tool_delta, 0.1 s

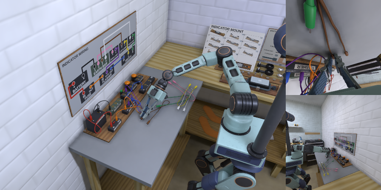R 9 987 1016, -51 68 -53, 72 0 -69, 11. Base. Camera 1009, 0 63 77, 100 0 0

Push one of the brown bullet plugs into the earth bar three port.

R492502500500500499489 B500500500
